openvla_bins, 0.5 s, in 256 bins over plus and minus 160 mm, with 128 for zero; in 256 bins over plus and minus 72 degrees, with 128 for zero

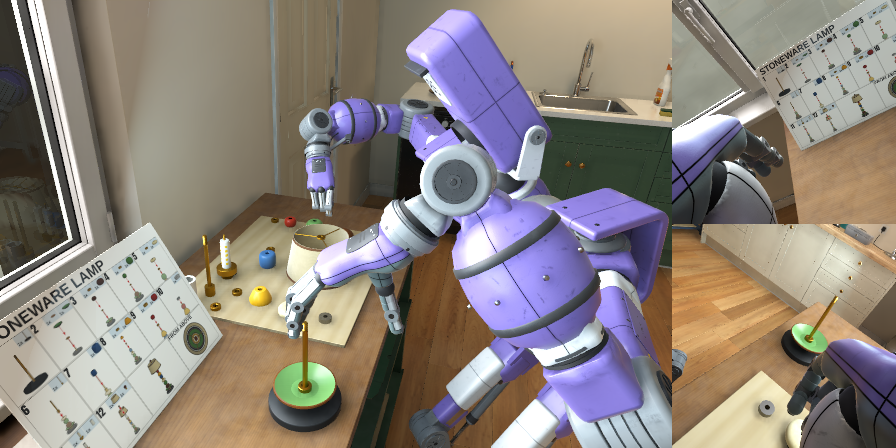R -14 -28 1207, 12 89 44, -2 45 -89, 19, tips 17 24 106, 17 71 107, 6 44 74, -10 40 66. L 14 117 585, -3 90 44, 100 7 -7, 96, tips 15 12 123, 21 -106 124, 4 -106 125, -13 -107 122. Base. Camera 722, 3 -90 -44

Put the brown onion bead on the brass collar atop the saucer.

145 87 211 128 132 138 50 128 128 128 128 128 128 128 128 128 128 128 128 128 128 128 128 128 128 255 128 128 128 128 128 128 128 128 128 128 128 128 128 128 128
